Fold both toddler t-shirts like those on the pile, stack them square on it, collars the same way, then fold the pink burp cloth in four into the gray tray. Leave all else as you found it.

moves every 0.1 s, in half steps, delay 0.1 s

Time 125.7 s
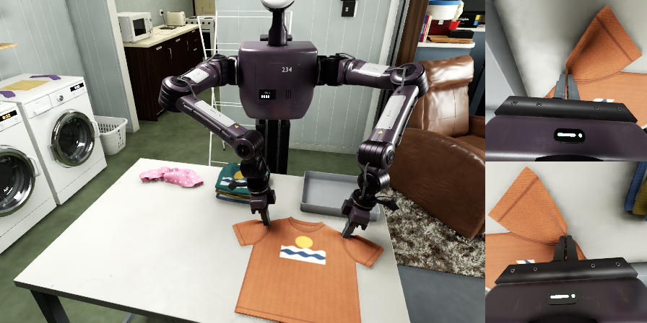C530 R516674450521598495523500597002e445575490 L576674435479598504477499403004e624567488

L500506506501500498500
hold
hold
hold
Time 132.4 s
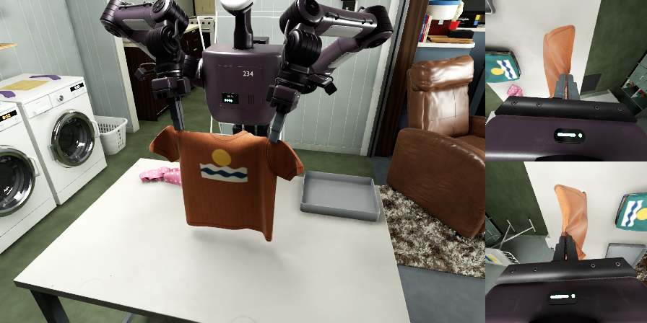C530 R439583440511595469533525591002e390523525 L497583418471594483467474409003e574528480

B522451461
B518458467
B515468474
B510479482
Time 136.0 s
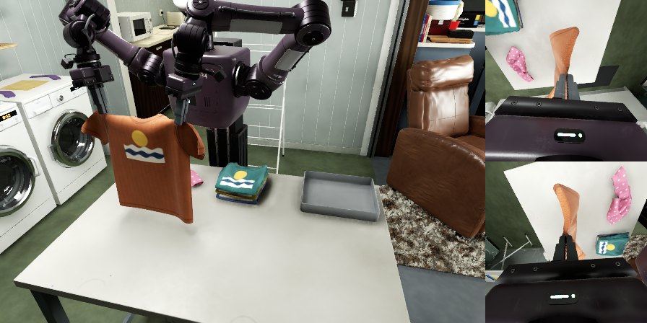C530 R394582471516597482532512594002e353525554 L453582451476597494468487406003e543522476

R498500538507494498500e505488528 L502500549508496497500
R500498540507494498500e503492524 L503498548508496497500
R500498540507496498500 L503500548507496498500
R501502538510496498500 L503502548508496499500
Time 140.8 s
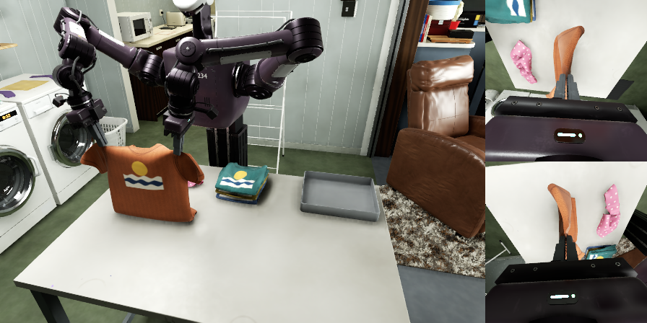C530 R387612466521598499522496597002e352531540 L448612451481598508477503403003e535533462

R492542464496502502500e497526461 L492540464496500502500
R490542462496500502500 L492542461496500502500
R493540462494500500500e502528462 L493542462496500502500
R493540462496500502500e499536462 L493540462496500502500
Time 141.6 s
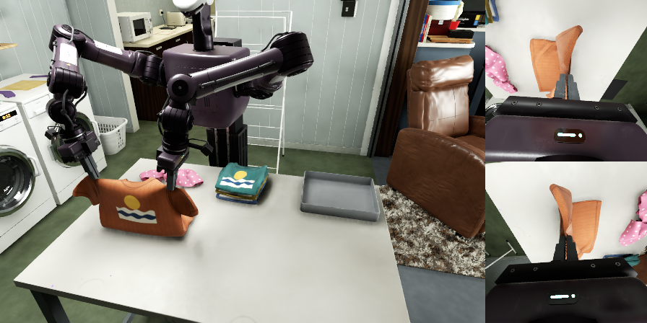C530 R383629449520598494522501597002e353542525 L444630434479598503477498403003e527539455

R492538467 L493536465496498502500
R492536467496500502500 L493536465496498502500
R492536467496500502500 L495538466496500502500
R493536468496500502500 L493536468496500502500
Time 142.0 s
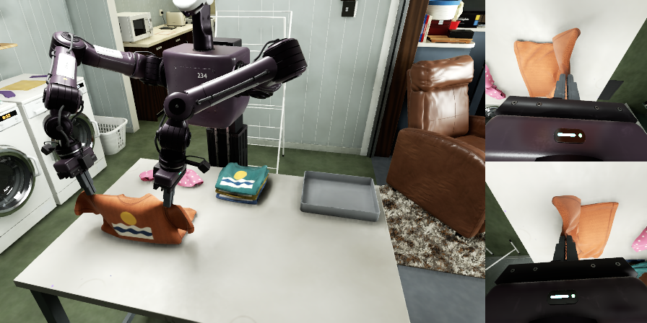C530 R381638441520598492522504597002e355547518 L442638426479598500478496403003e523544453

R493536468496500502500 L493536468496500502500
R493536468496500502500 L493536468496500502500
R493536468494500500500e512538471 L493536468496500502500e481538486
R492536469494500500500e512540471 L493536468494500500500e481540486
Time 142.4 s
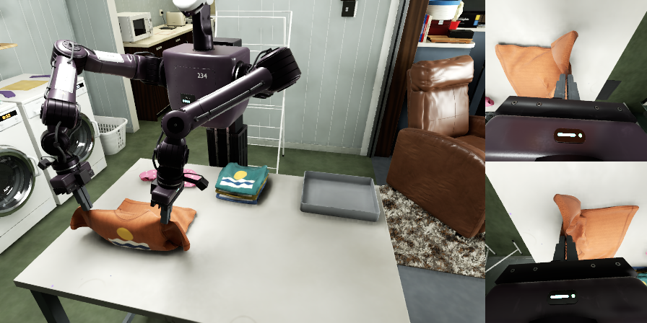C530 R380647433519598489522507597002e358553512 L440647418478597498477493403003e519550450

R492536469e518536470 L492536469
R493536468496500502500 L492536469496500502500
R495538469496500502500 L495538469496500502500
R494538471496500502500 L495538469496500502500
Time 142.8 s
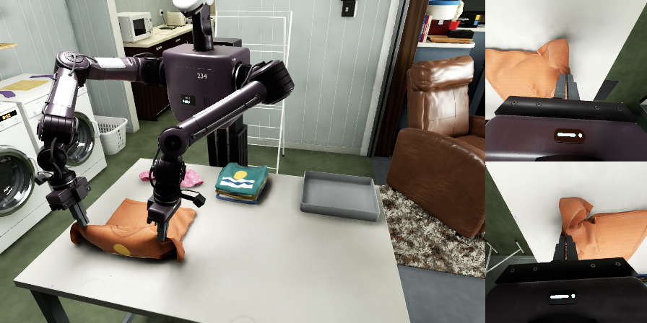C530 R378655426518597487522509597002e361560507 L439655411477597495477490403003e515556448

R494536471496500502500 L494534471496500502500
R494532474496502502500 L494532474e480538493
R496528478 L497528476497500500500e480542493
R496524480497500500500e527540478 L496526480497500500500
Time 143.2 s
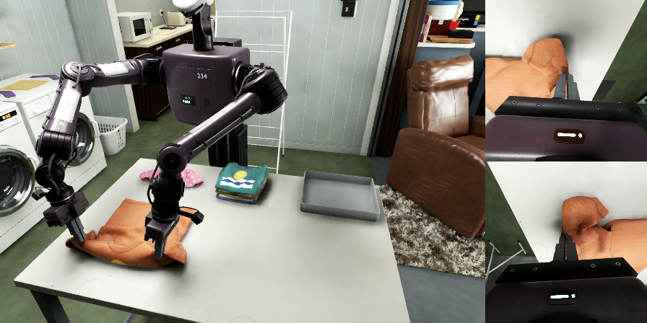C530 R377663419518597484523512597002e366567502 L437663404477597493477488403003e511563446

R497522482 L496522480
R495522485497500500500 L496522483497500500500
R496520486 L497518485
R496516489499500502500 L498516487497500500500
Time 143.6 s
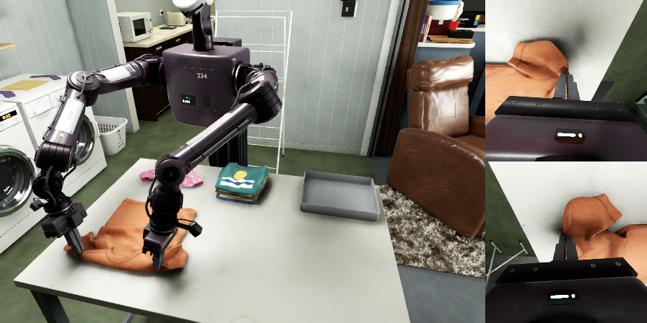C530 R375669414518597483522513597002e371573499 L436669400477597492477487404003e507567446

R500510494 L499510492
hold
hold
hold
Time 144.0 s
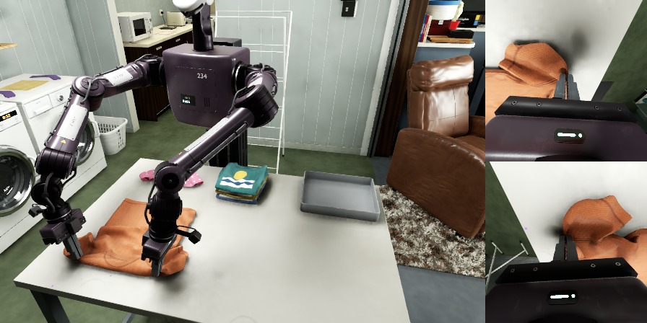C530 R375671413517597483522513597002e372575497 L436671398477597491477486404003e506568446

hold
hold
hold
R500498506
R499498507
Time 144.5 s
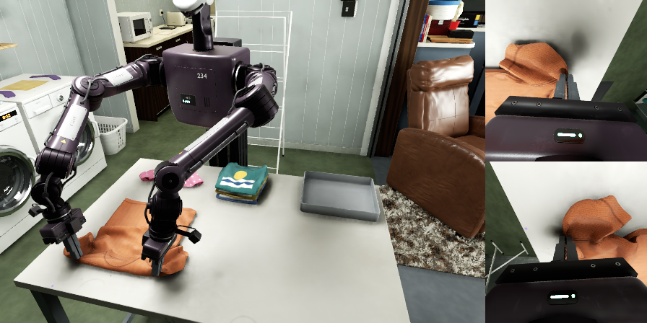C530 R375671413517597483522513597002e372575498 L436671398477597491477486404003e506568446

hold
hold
hold
R498500499497500500500 L500498497497500500500
R497500495494500500500 L499500492496500502500
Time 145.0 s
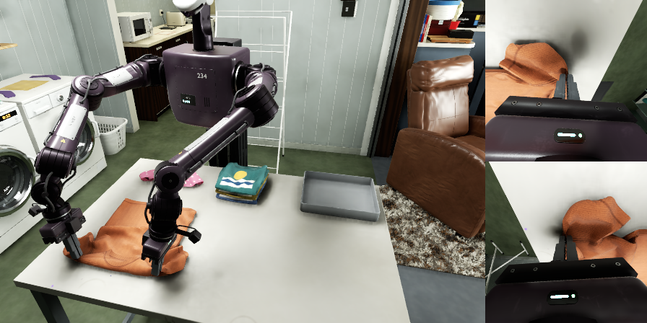C530 R375671412517597482522514596002e372575498 L436671398476597490477485404003e506568446

R497500492493500502500 L501500490496500502500
R497500492493500502500 L502500489493500502500
R497500492 L502500489493500502500
R495498493495500503500 L501500490494500500500
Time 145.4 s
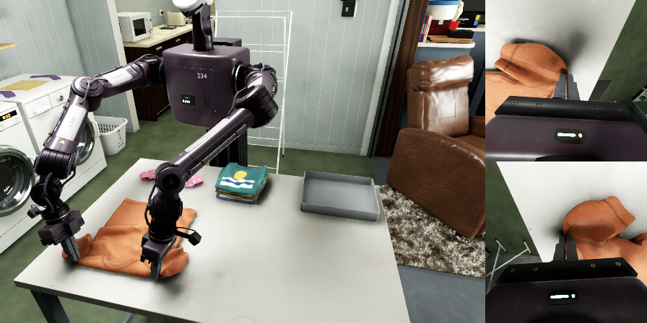C530 R374671410517596478522518596002e372576498 L436671395475596487478481404003e507569446

R495498493493500502500 L502500489494500500500
R494500492494502500511 L501500490493500502510
R497500492494500500500 L499498492
R498498493495500503521 L499498492494500500520
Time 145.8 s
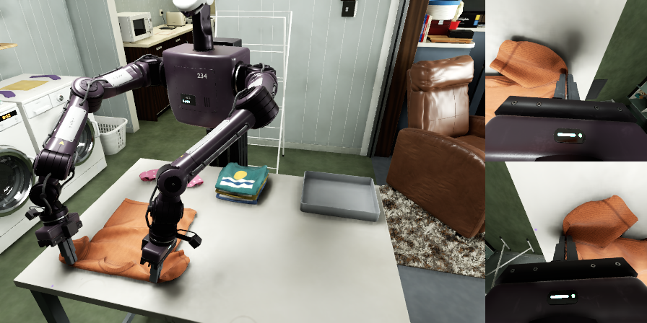C530 R373671407516595474522522595003e372577498 L435672392474595483478477405003e507569446

R498498493493500502500 L498496490493500502500
R499496492492500501507 L498496490492500503525
R498496493490500502500 L498496490490500502500
R498494490490500502500 L499496489490498502500
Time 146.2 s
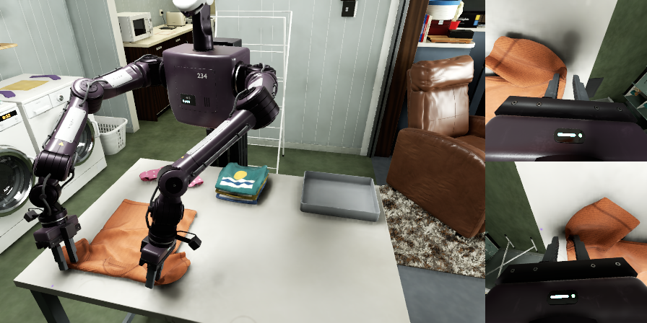C530 R372671405515594469522527594030e370577499 L435671390473594478478472407030e507570446

R496492486490500502500 L496492483489498504500
R496492483489500504500 L496490480487500502500
R497484485487500502500 L497484485489500501500
R498474490490500502500 L496474489490500502500
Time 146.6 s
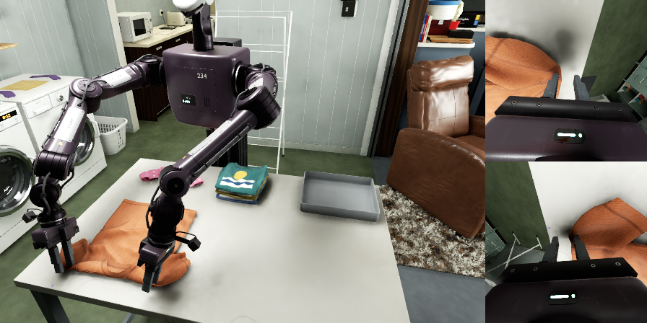C530 R371670401513592462521535591030e369577500 L434670385472591470479464409030e508569446

R499458502493500502500 L500460497492500503500
R504448511493500502500 L503448508
R504442517 L506442518496500502500
R504446522497500500500 L504446522494500500500
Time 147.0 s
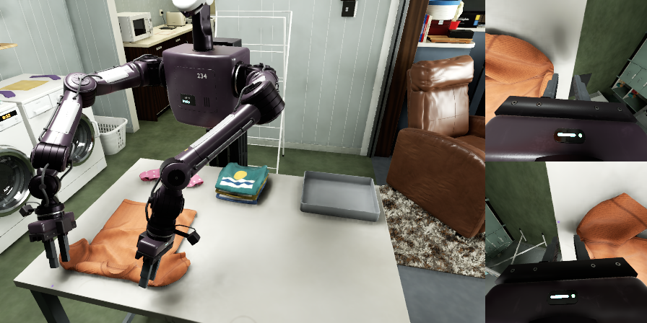C530 R371659401511589456520541589030e363570504 L434659386470589465480459411030e513563446

R503466515497500500500 L504468514
R502490507 L500490506
hold
R502500501
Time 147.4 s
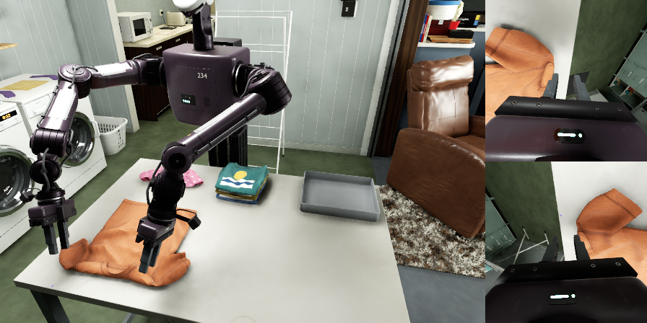C530 R372655403511589455520542588030e360568506 L434655388470588464480457412030e514561447

hold
R512496508499500502507 L497496513500500500507
R535500515499502502500 L482498530498498499500
R552504519499504502513e504494498 L470502540498496499513
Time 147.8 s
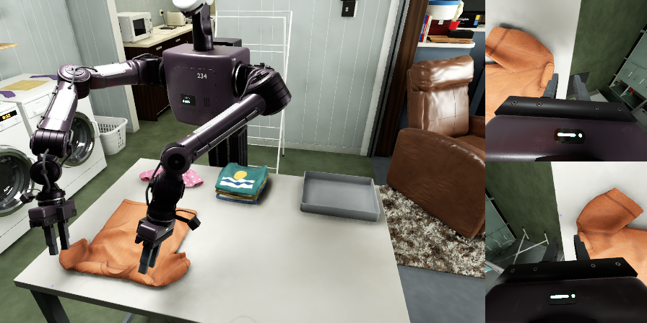C530 R374655403511589455520542588030e360567507 L434655389471589464480457412030e513560447

R554506520 L469506542497496500500
R549508516499502502506 L474508539497496500519
R542510515497504503500 L478510534498496499500
R534512516497504503506 L484512528498496499506
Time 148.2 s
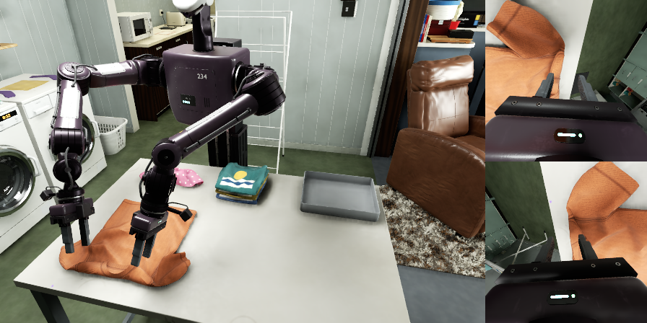C530 R385657407509588454522544587049e360567507 L427657397472588462482456412049e509561447

R524512512 L489514522498496499500
R515516510497502500500 L496518517
R508524509 L499522513
R502530510500500500500 L502528510
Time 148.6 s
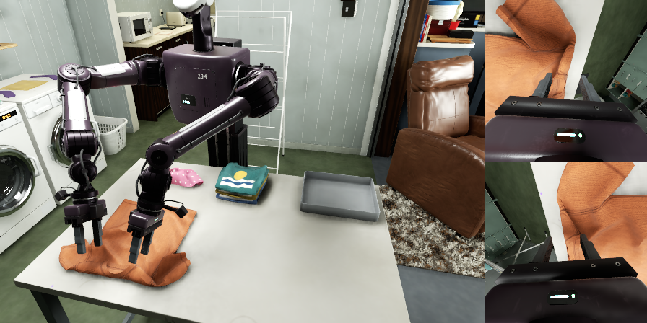C530 R389661409506587452523546586055e360569507 L425661401474588460484456412055e507563447

R502534510 L503534508
R502532507 L503534505
R502528507 L502526504
R502516501 L502518501
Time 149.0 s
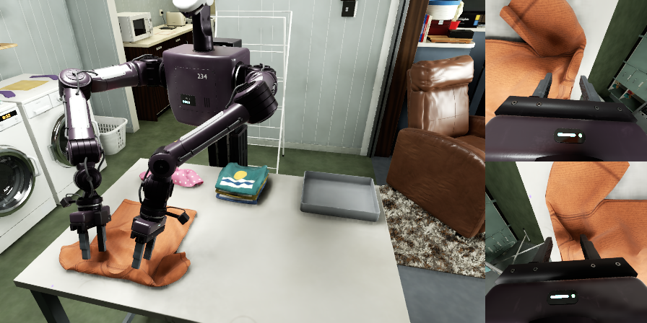C530 R389668411507588452523545586055e360573506 L425668403474588460484456412055e506567446

R498506496 L500506494
R498500487 L498500487
R497500479 L497500479
R495498472 L495500472
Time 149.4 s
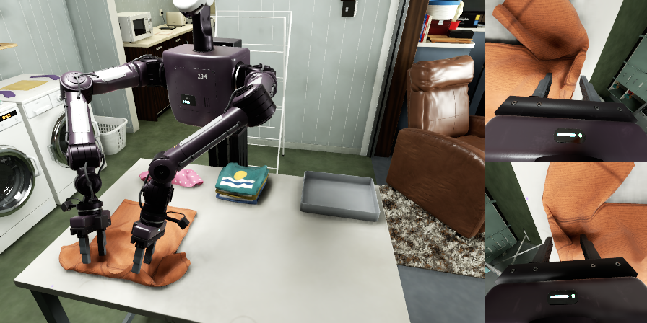C530 R389670409507588452523545586055e362574505 L425670400474588460484456412055e504569446

R494498471 L494498471
R494498474 L494496474497500500500
R494498476496500502500 L495496475494500500500
R494496476493502502500e522506484 L496496478493500502500
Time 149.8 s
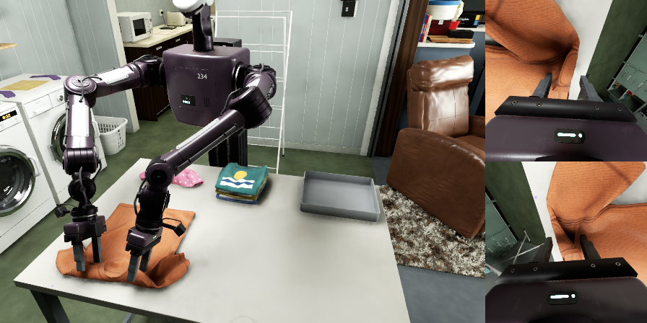C530 R387670402507588452523545586055e366576502 L423670394474588459484455412055e501570447

R494494476493502502500 L496494478493498502500e490518499
R494494476493500502500 L496494478493498502500e492518501
R496496478493500502500 L497494476e492520501
R496496478493500502500 L494494476494500500500e490522499
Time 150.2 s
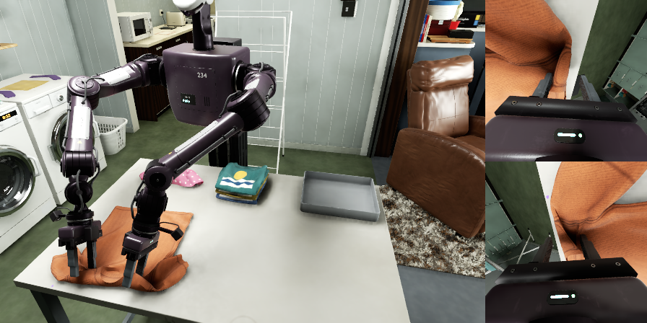C530 R386669396505585447523550583055e369577500 L422669388473585455485450415055e501573447

R494494476493500502500 L495496475493500502500e487516502
R495498475492500501500 L495498475492500503500
R494498474492502501500 L495498472492500503500
R493498475493502502500 L495498475493498502500
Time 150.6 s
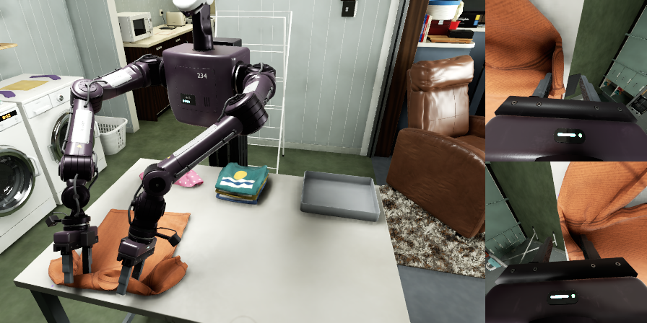C530 R385669390504582443523554581055e372579498 L421669382472583451486446417055e499575447

R496498478493500502500 L496498478492498501500
R496496483493500502500 L496496483493500502500
R498492487 L498492487
R498486493 L499486492
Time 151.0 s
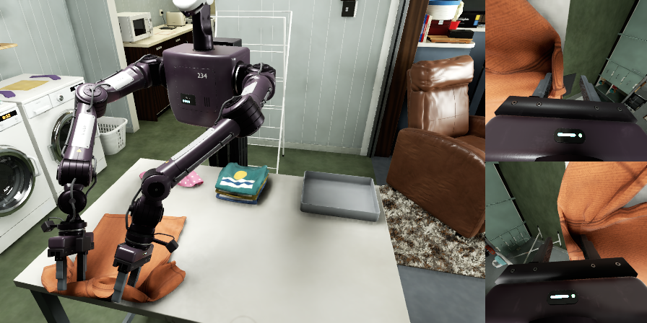C530 R384669385503580440522558578055e375581496 L419669377471580447487442420055e497576447

R498480496 L500480494
R500474500 L501474498
R502472507 L502470504
R501468514 L502470513
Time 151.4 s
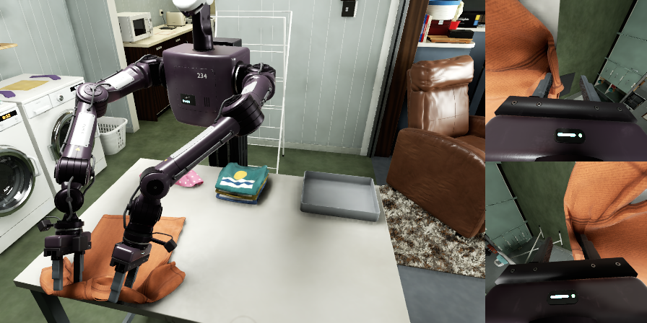C530 R384664384503580440522558578055e374579497 L419664376471580447487442420055e498573447

R503466521 L506468521
R506462526 L506462526
R508460533 L508460533
R508466531 L508466531
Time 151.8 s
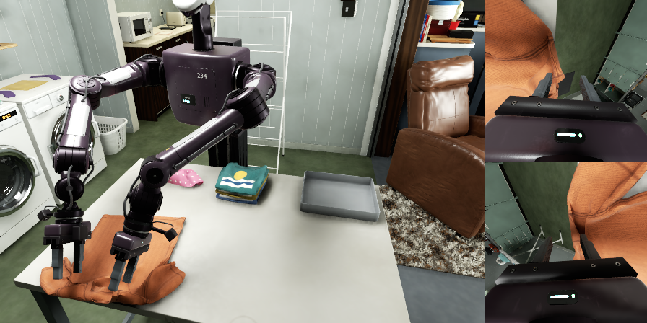C530 R384657388503579439523559578055e367572501 L420657380471580447487442420055e503567446

R506482518 L504482517
L500496506
hold
hold
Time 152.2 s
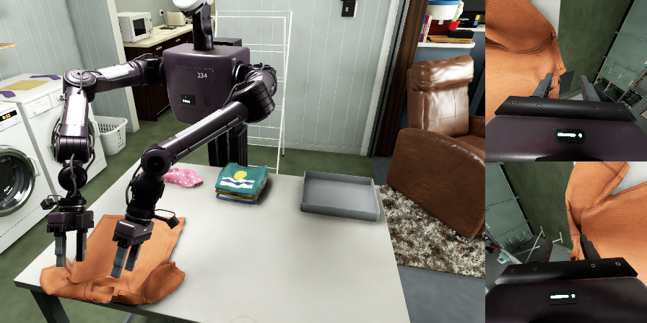C530 R385654391503580440523558578055e366570502 L421654383471580447487442420055e504566447

hold
hold
R500496503 L502496504
hold
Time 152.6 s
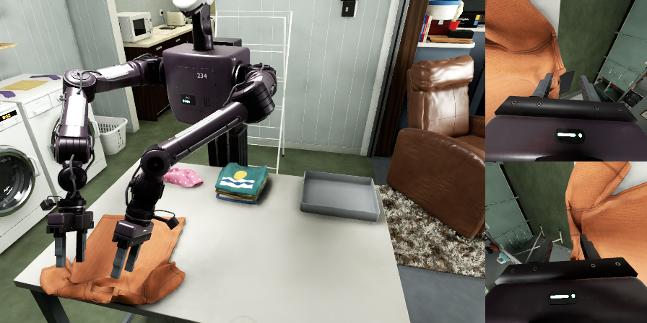C530 R385654391503580440523558578055e366570502 L421654383471580447487442420055e504566447

hold
R502498501 L502498501
hold
R502498504500500500497 L502498504500500500497
R501496514503500500500 L504496514504500498500
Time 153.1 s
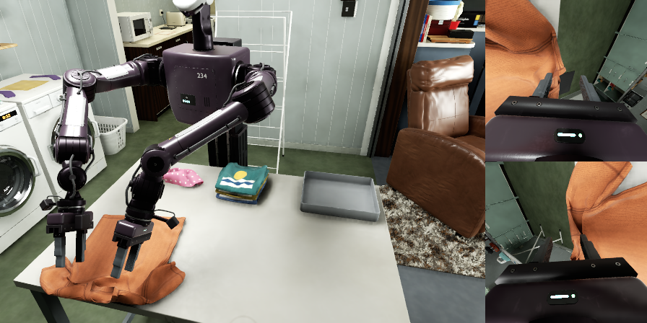C530 R385654391503580440523558578055e366570502 L421654383471580447487442420055e504566446

R502492525508498499500 L507492525507498498500
R504492535511496499500 L511492536508498497500
R505494544511496499496e496480505 L513494543511500496496
R501496551513496501500e491478511 L515496550514500496500
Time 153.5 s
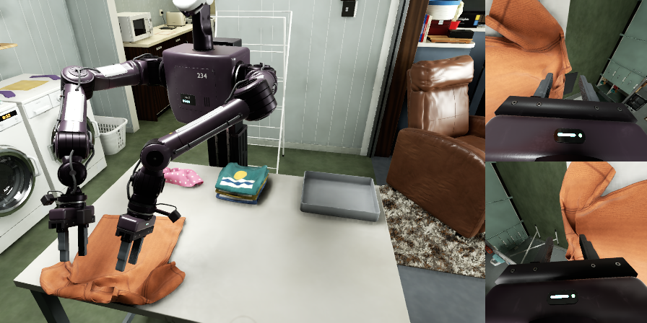C530 R386653398505584445521552582048e364567504 L423653390473584452486448416048e506564447

R500498555513496501500 L515498556514498496500
R499502560514496499500 L517502563512498495500
R496502563514496499495 L517504565514498493495
R495504567516494500500 L520504568515498495500
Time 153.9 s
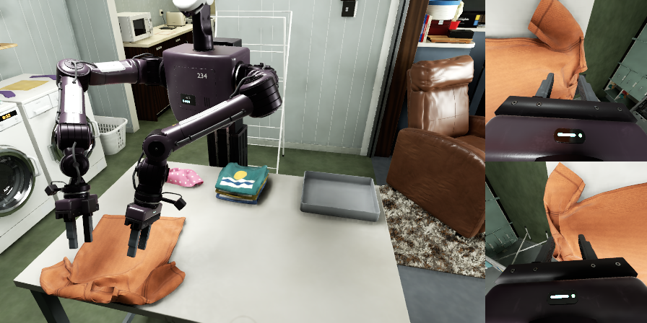C530 R385653412507589456518543589043e358563509 L427653405478590462486459410043e509562447

R495508570516494500500 L522506569514500496500
R494510571516496500500 L524510573515500495500
R492510573516496500496 L522512575517498496496
R492512573516494500500e484490521 L522512575517498496500
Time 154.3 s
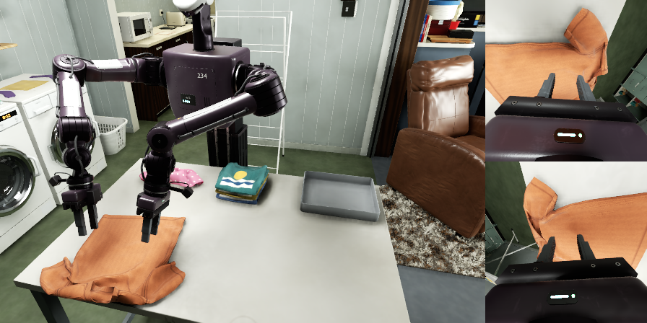C530 R383655425508593465515533593039e353561515 L431655419480594471486468406039e513562447

R494514571516494500497e487492518 L522514575515498495497e503500500
R494516569516496500500e486496519 L522516572515498495500
R492518570517496499500e487498518 L522518569515500495500
R493520566514494499500 L519520567514500496500
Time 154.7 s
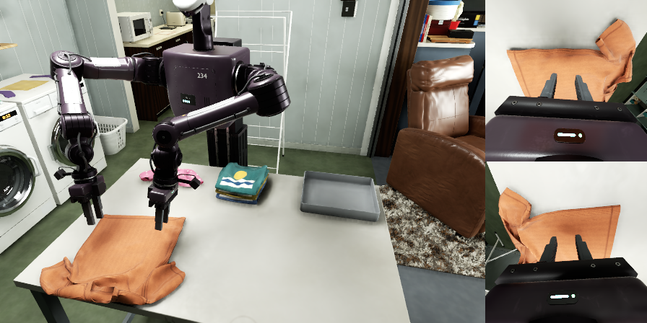C530 R381659441509597477512522597036e349559520 L435659434484597482485480403036e515562446

R494522561514494499500 L519520564514498496500
R496522557516496500500 L520522560515498495500
R498524551514496499500 L517524554514500496500
R498526546513496501500 L513526546514500496500
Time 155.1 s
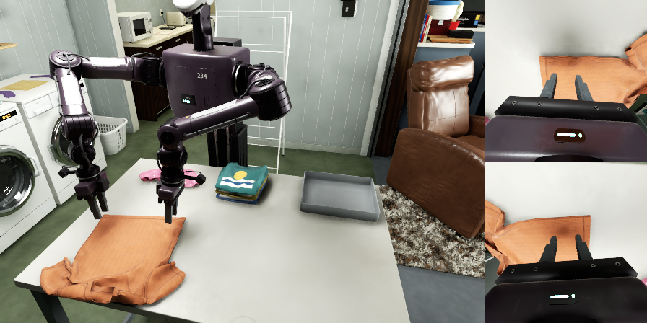C530 R380665454510599489507510599036e347561523 L439665449487599494486492401036e516566446

R497524537513496501500 L513526540512498495500
R501522527511496499500 L509524529511498496500
R503520521510498501500 L507522522510500498500
R502512513507498501500 L505512512506500500500
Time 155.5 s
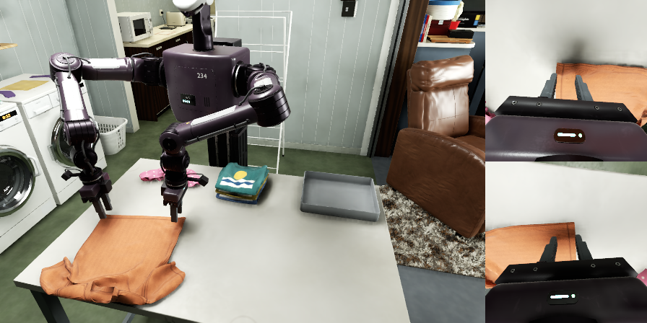C530 R380670459510599496505503600036e348562522 L441670454490599501487500401036e515569446

L503504505
hold
hold
hold
hold
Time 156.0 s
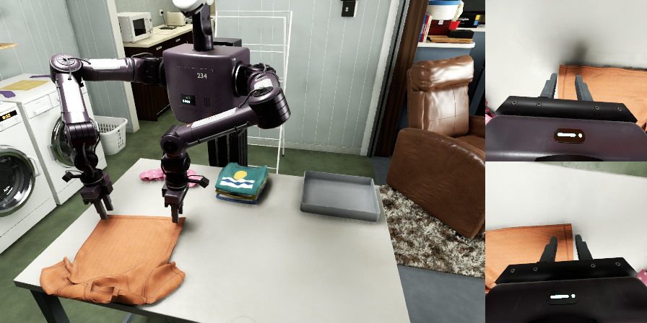C530 R380670460510599498505502600036e348563521 L441670454490599502487500401036e515570446

R503500500 L503498500
R501500498 L503500497
hold
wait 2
R502502501497500500500 L500500503
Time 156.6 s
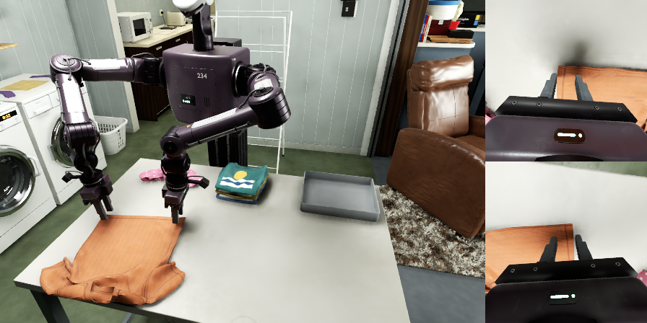C530 R380670459510599498505502600036e348563521 L441670454490599502487500401036e515570446

R499506502493500502500 L500506503494500500500
R496510502492500503500 L500510503492500501500
R495510503493500502500 L500510503490500502500
R496508502493500502500 L500508503493500502500
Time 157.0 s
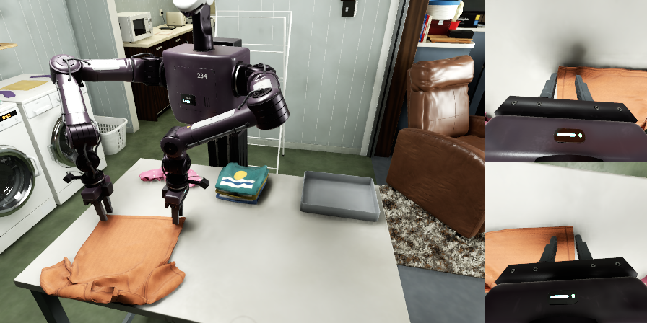C530 R379672459509599493505507600036e347564523 L441672454489599497487495401036e514571446

L502506501
R502502501 L502506501499500502500
L502506501
R503502503 L503506503
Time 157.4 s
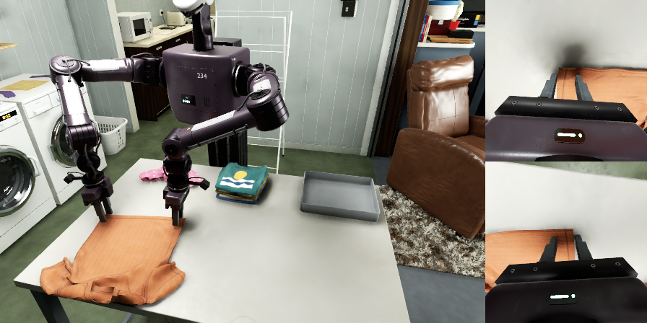C530 R378674459508599491505509600036e346564523 L440674454488599495487494401036e514572446

R502502501 L503504500
R502504501 L503504500
R502504501 L502506501
hold
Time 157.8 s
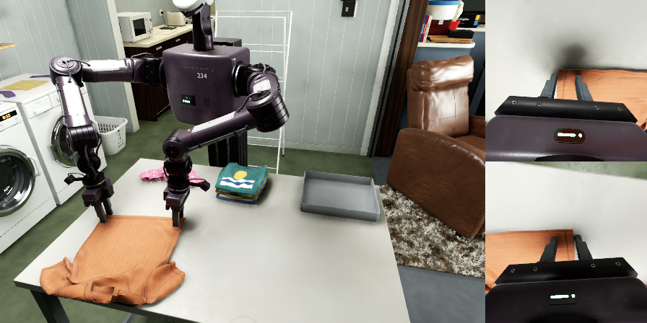C530 R378674459508599491505509600036e346565523 L441675454488599495487494401036e514572446

R502502501
R502504501500500500495 L502506501500500500495
L502504501
hold
hold
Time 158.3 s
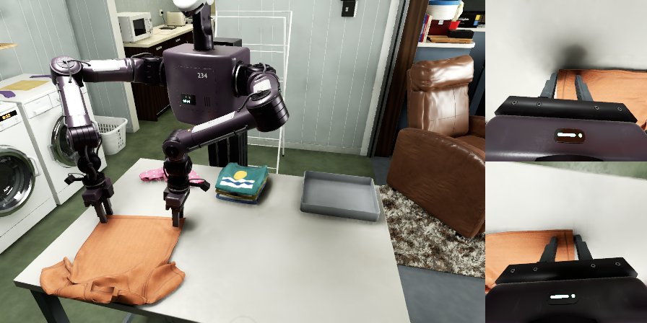C530 R379674459508599491504508600035e346565523 L441675455488599496486494401031e514572446

L501504498497500500495
R500502497498500499495
L501504498500500500496
R501502498497500500497
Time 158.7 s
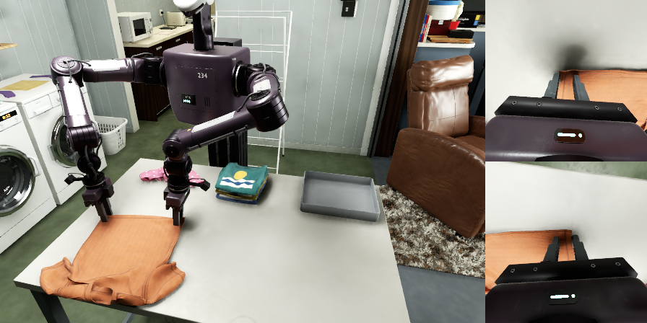C530 R378675460509599492505508600026e346565523 L441675455489599496486494401023e513572446

R501502498
hold
R501504496498500499495 L503504500500500500495
hold
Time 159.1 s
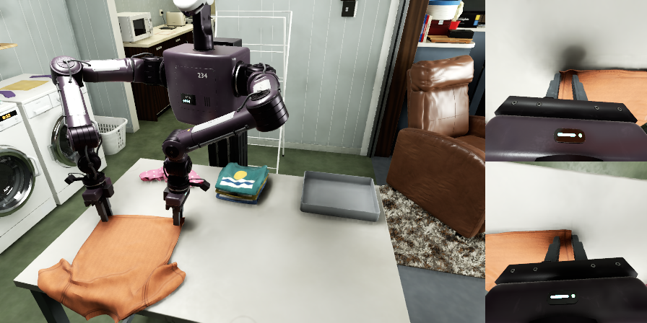C530 R378675460509599492505508600020e346565523 L441675454489599495486494401018e513572446

R501502498499500502495 L502504501500500500495
hold
R503502500498500499496 L502504504500500500497
R503504500498500499500
